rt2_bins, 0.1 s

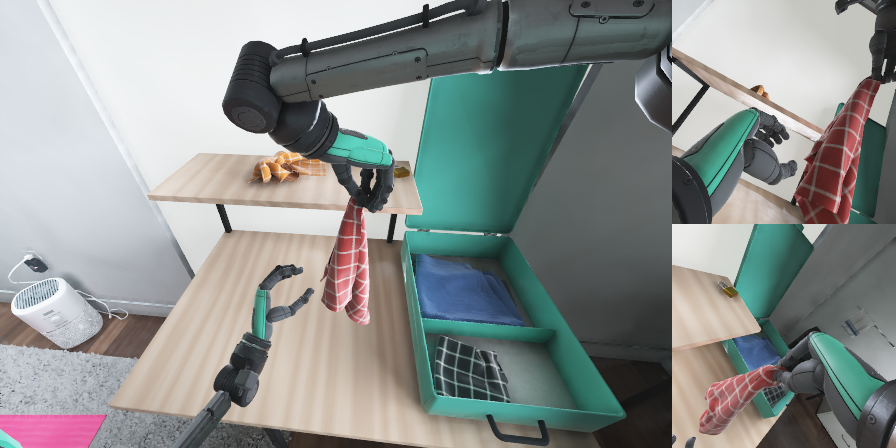R 446 4 450, 9 -16 -98, 53 -83 19, 0, tips 16 44 124, 23 52 126, 4 48 125, -13 47 122, -27 49 109. L 442 121 228, 67 -74 4, -57 -55 -61, 35, tips 15 -22 124, 21 -71 125, 4 -72 125, -13 -72 122, -28 -74 109. Base. Head 6 37. Camera 97 9 676, 77 8 -63, 11 -99 0

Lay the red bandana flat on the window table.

0 128 128 128 128 128 128 255 128 128 128 128 128 128 128 128 128 128 128 128 128 128 128 128 126 128 129 120 128 162 128 128 128 128 128 128 128 128 128 128 128 128 128 128 128 128 128 128 128 128
